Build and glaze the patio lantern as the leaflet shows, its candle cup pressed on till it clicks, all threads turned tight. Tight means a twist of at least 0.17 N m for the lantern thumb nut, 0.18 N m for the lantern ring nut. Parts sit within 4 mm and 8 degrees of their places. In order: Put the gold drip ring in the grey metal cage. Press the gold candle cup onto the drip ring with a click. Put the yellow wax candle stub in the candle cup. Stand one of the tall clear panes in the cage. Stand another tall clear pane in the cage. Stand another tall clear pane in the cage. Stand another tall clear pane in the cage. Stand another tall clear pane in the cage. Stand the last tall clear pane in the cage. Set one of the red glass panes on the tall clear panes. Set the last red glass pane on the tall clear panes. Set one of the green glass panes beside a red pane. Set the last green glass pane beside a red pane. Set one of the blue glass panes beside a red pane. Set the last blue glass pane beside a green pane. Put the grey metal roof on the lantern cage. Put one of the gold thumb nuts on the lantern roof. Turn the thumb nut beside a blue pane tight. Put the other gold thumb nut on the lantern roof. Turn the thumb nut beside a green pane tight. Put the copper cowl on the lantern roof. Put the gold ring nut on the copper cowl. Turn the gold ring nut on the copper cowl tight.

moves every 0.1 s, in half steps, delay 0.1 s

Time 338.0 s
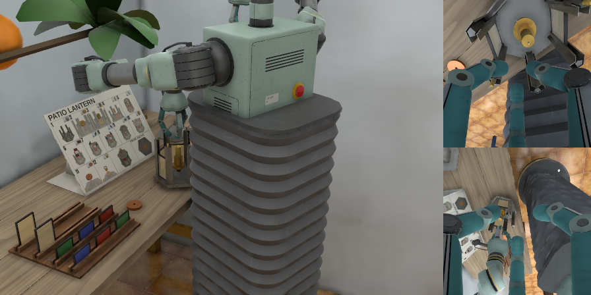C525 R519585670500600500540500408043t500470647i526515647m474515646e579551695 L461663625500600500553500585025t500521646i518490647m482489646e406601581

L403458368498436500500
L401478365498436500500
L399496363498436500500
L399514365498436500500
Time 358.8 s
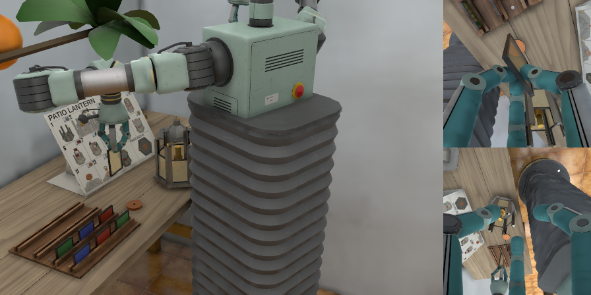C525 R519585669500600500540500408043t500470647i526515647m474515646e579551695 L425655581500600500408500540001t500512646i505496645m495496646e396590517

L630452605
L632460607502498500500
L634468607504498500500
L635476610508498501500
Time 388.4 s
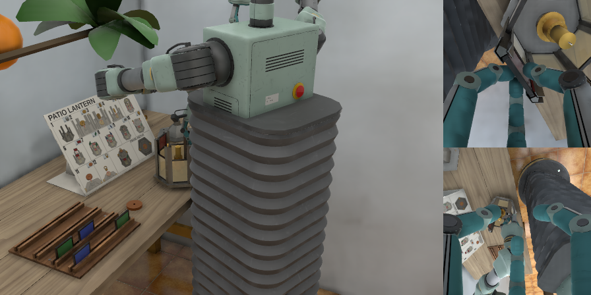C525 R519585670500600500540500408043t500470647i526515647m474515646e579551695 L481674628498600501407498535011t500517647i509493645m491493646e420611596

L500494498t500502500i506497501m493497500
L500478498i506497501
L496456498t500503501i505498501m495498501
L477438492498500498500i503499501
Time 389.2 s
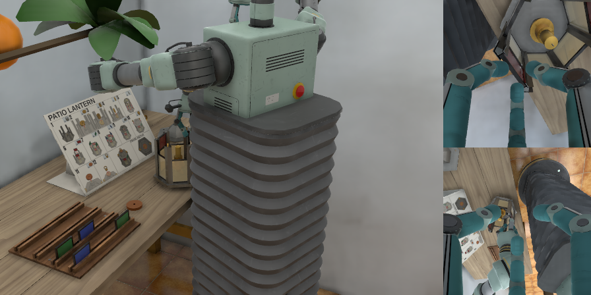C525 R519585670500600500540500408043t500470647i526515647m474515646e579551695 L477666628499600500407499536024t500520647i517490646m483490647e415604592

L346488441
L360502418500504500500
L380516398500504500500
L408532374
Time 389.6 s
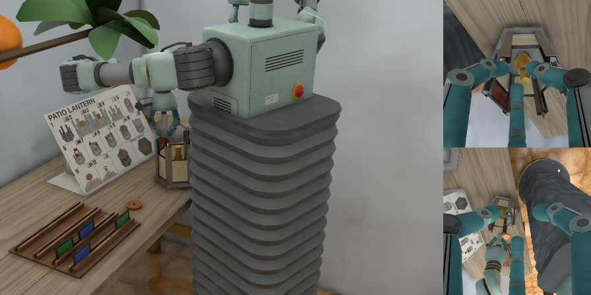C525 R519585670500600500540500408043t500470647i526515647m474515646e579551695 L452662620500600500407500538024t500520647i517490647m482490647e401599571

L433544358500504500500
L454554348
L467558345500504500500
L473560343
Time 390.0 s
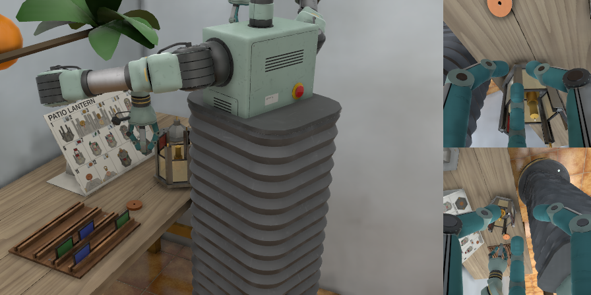C525 R519585669500600500540500408043t500470647i526515647m474515646e580551695 L439668600500600500408500539024t500520647i517490647m482490647e395599546

L475560343498504502500
L477560346
L477558346500504502500
L478556352500504500500
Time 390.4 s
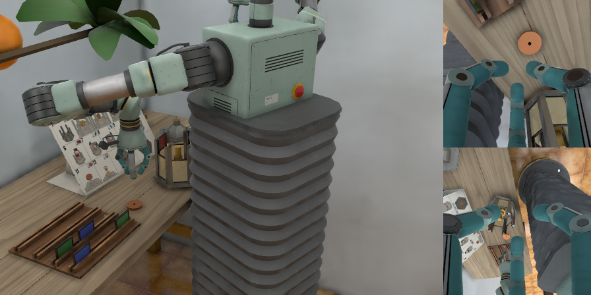C525 R519585669500600500540500408043t500470647i526515647m474515646e580551695 L435678576500600500409500541024t500520647i517490647m482490647e397601519

L479554362
L484550396
L490546431
L497532468
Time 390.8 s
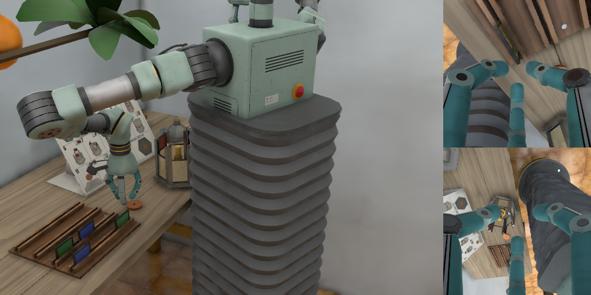C525 R519585669500600500540500408043t500470647i526515647m474515646e579551695 L431687554500600500410500543024t500520647i517490647m482490647e404598497

hold
hold
hold
L502498498
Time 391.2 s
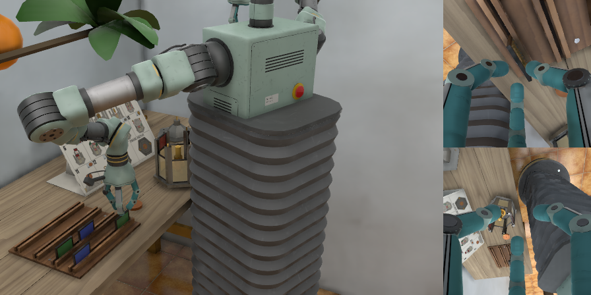C525 R519585669500600500540500408043t500470647i526515647m474515646e579551695 L430691550500600500410500543024t500520647i517490647m482490647e406598494

hold
L502500498
L502514498e493502513
L502530500t500496500i496502500m504502500e492512519
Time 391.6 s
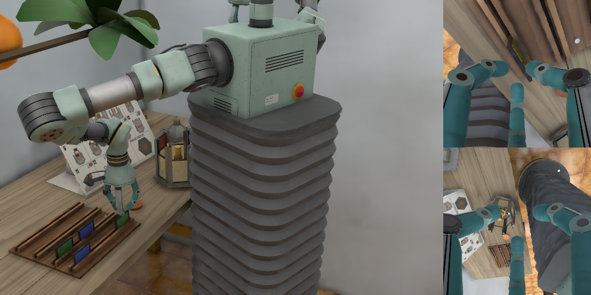C525 R519585669500600500540500408043t500470647i526515647m474515646e579551695 L430691550500600500410500543024t500520647i517490647m482490647e406598494

L502542500t500495500m505503500
L502544500t500495500i496503500
L502532500t500495500i496503500m505503500
Lt500495500i496503500m505503500
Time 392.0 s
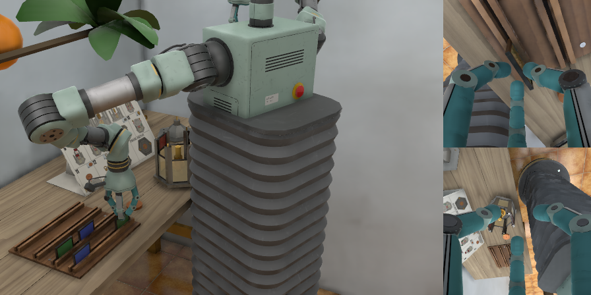C525 R519585669500600500540500408043t500470647i526515647m474515646e579551695 L430697550500600500410500543016t500516647i514492647m486492647e405600497

Lt500495500i495502500m505503500
Lt500501500i497501500m505503500
Li500500499m506504499
Lt500498499i499501499
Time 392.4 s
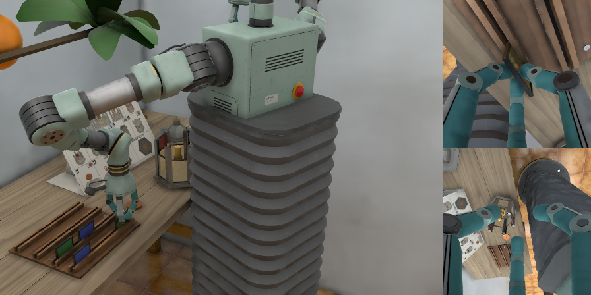C525 R519585669500600500540500408043t500470647i526515647m474515646e579551695 L430699551500600500410500543009t500513647i510493647m490494648e405601498

Lt500489496i489507494m511507493
L500498498t500481491i480512487m519512485
Lt500477487i475515481m525516478
hold
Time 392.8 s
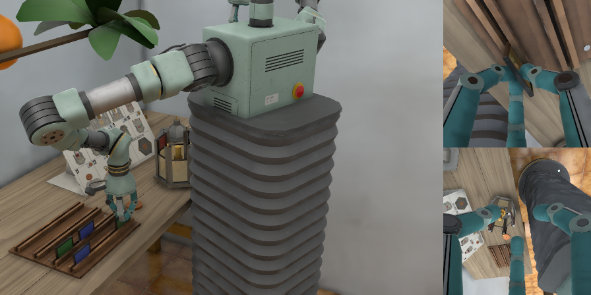C525 R519585669500600500540500408043t500470647i526515647m474515646e579551695 L430699551500600500410500543003t500512647i507495645m495495647e405601498

L502498498t500478487i478514483
Lm523516480
L504498498
L506498500
hold
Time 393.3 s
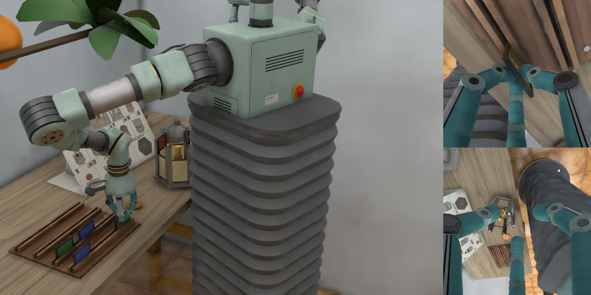C525 R519585669500600500540500408043t500470647i526515647m474515646e579551695 L430699550500600500410500543001t500511647i506495645m495495646e405601498

L504498500500502500500
hold
hold
hold
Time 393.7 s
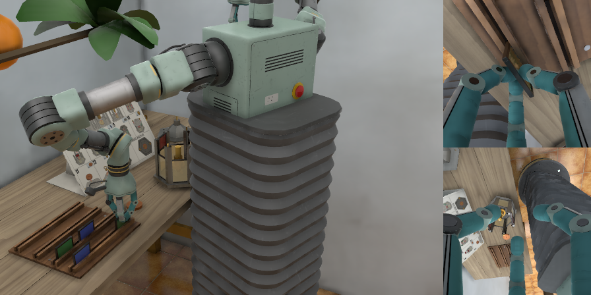C525 R519585669500600500540500408043t500470647i526515647m474515646e579551695 L430699551500600500410500543001t500512647i506495645m495496646e405601498

L504478498
L504460502500502500500
L505442518500514500500
L507432543500532500500t500478486i479514483m522516480
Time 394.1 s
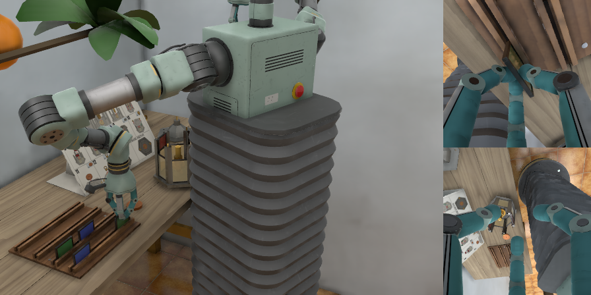C525 R519585669500600500540500408043t500470647i526515647m474515646e579551695 L430696551500600500410500544001t500512647i506495645m495496646e405600497

L508424575500556500500
L508416603500578500500i478514482m522517481e458488593
L508410621500592500500e452480622
L507406631500600500500
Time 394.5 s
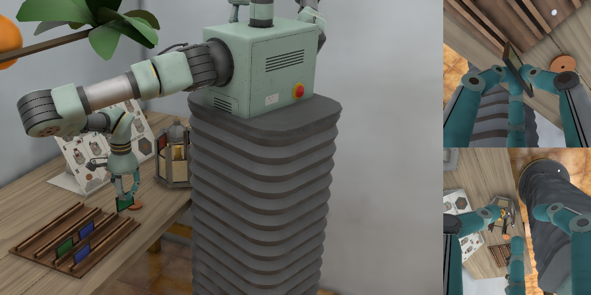C525 R519585669500600500540500408043t500470647i526515647m474515646e579551695 L431685562500600500426500568001t500511646i506495645m495495646e402599503

L509404633500602500500
L509402633500604500500
L511402631500604500500
L513404632500606502500
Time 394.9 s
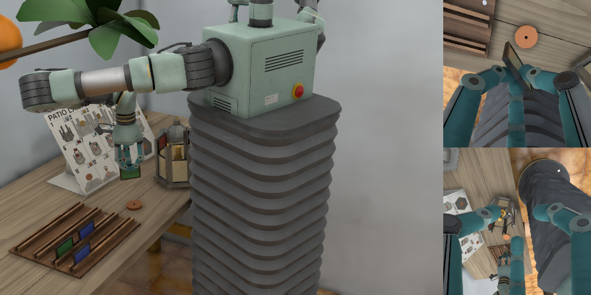C525 R519585670500600500540500408043t500470647i526515647m474515646e579551695 L432671583500600500472500596001t500511646i506495645m495495646e395593524

L525412635502608502500i477514482m521516482
L541424636504610502500
L567446632506610504500
L586466623510606505500
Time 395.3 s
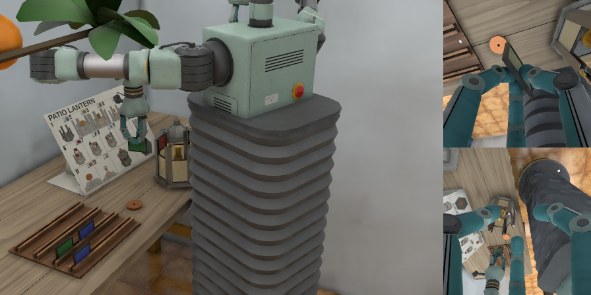C525 R519585669500600500540500408043t500470647i526515647m474515646e579551695 L436658603500600501529500596001t500511646i506495645m495495646e394583547

L592484604509596507500e540470646
L583498585510582505500
L560516555508556505500
L536530531
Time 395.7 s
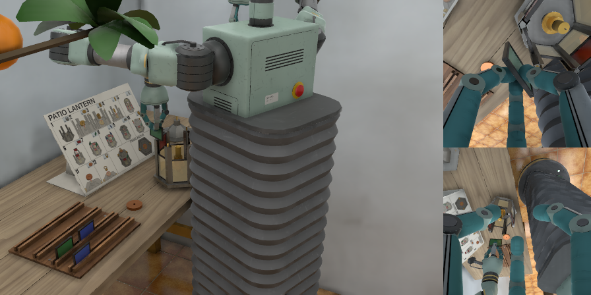C525 R519585670500600500540500408043t500470647i526515647m474515646e580550695 L449655620498600506572498569001t500511646i506495645m495495646e399577570

L515528509
hold
L500504498
hold
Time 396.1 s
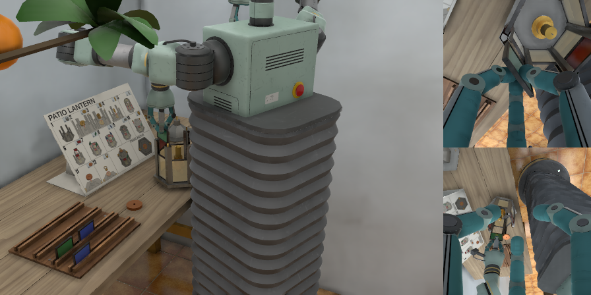C525 R519585670500600500540500408043t500470647i526515647m474515646e580550695 L452659623498600507578497563001t500511646i506495645m495495646e402579576

hold
L502498498
hold
L500504496
L500508496
L498512496498502500500
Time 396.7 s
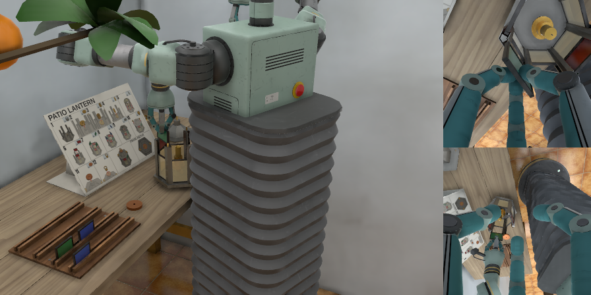C525 R519585670500600500540500408043t500470647i526515647m474515646e580550695 L452660623498600507578497563001t500511646i506495645m495495646e402580577

L500510494
L503508492
L502508494498500498500
L502508496496500498500
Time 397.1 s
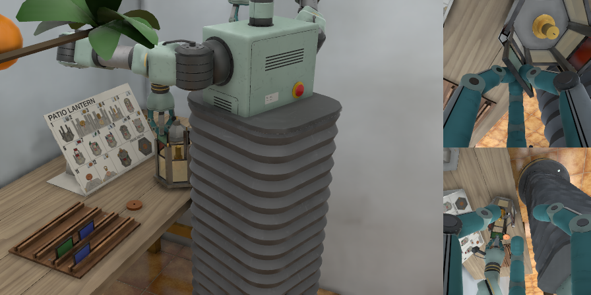C525 R519585670500600500540500408043t500470647i526515647m474515646e580550695 L452662623498600506578498562001t500511646i506495645m495495646e402581577

L500510500494500496500
L498510502493500493500
L498512504493500493500i478514482m520517482
hold
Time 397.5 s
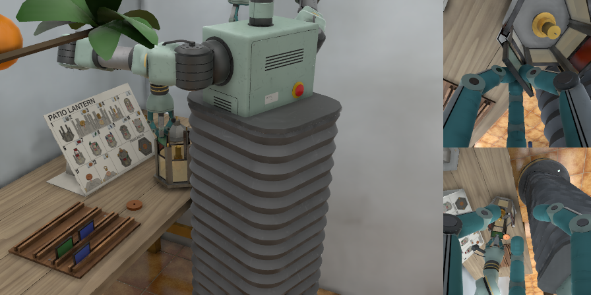C525 R519585670500600500540500408043t500470647i526515647m474515646e580550695 L452664623500600503578498562001t500511646i505495645m495495646e402582577

L500504500498500496500
hold
hold
hold
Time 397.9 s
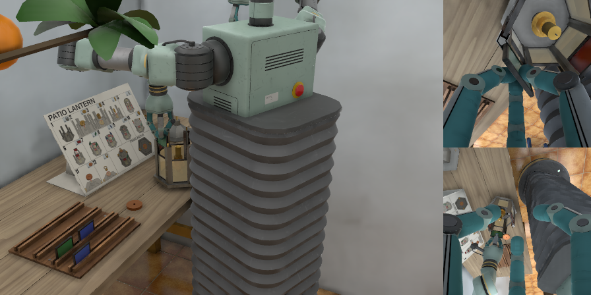C525 R519585670500600500540500408043t500470647i526515647m474515646e580550695 L452665623502600502578497562001t500511646i505495645m495495646e402583577

L502512498
L502528498
L502542498
L502548498500500500500
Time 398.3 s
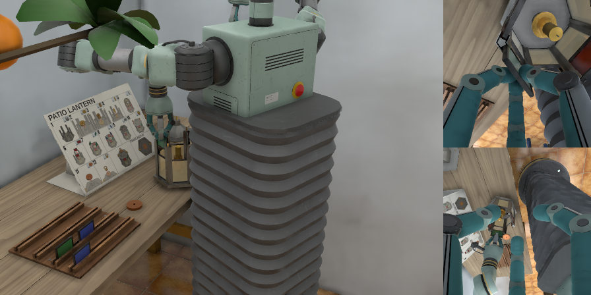C525 R519585670500600500540500408043t500470647i526515647m474515646e580550695 L452667623502600502578497563001t500511646i505495645m495495646e402584577

L502542498
L502532498t500483490i483512487m516513488
L502520498t500494497i494504496m506505496
Lt500501500i501500500m499500500
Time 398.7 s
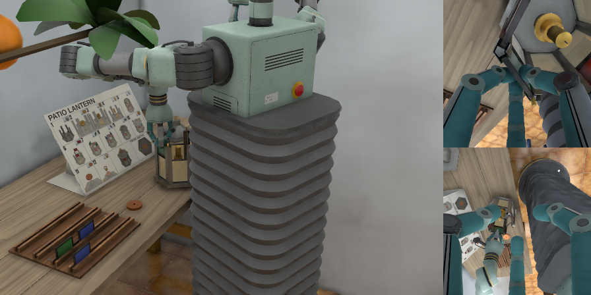C525 R519585670500600500540500408043t500470647i526515647m474515646e580550695 L452673623502600501578497563001t500511646i505495645m495495646e403589577

L502504498t500502500i502499500m498499500
Lt500503500i502499500m497499500
Lt500504500i503499500m496499500
Lt500505500i507498501m491497500
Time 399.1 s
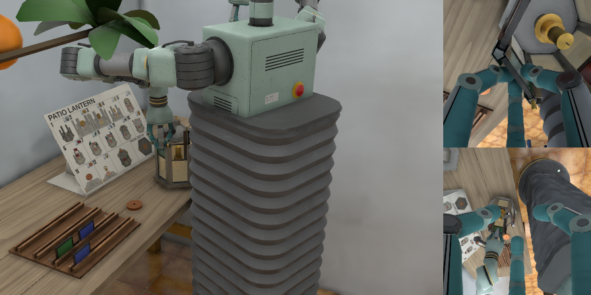C525 R519585670500600500540500408043t500470647i526515647m474515646e580550695 L452675623502600501578497563008t500514646i508493645m492493647e403590577

L502498498t500503500i508498501m491498500
Li508499501
L502494498t500503500i506498501m495498500
L500476496m498499500
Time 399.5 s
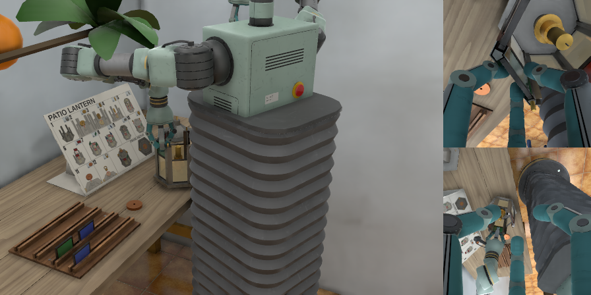C525 R519585670500600500540500408043t500470647i526515647m474515646e580550695 L452675623502600501578497563020t500518646i515491646m484490647e403590578

L498456494498498502500
L490436477498488504500
L478430452498476504500
L459442414498456504500
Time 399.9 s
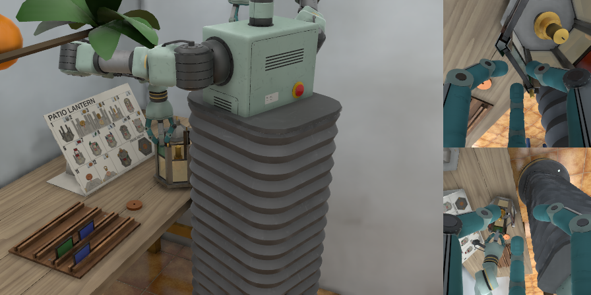C525 R519585670500600500540500408043t500470647i526515647m474515646e580550695 L451669622501600501576498564025t500520646i518489647m483490647e402587577

L444458381498440502500
L431476358498428500500
L426488347500422500500
L425500343500420500500
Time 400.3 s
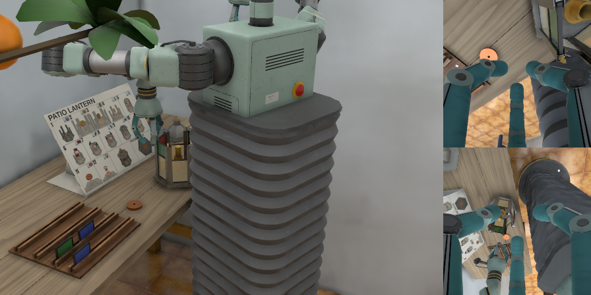C525 R519585670500600500540500408043t500470647i526515647m474515646e580550695 L443662605500600500553500585025t500520646i518489647m483490647e396583561

L426512345500420500500
L428526348498420500500
L430536352498420500500
L430544352498420500500
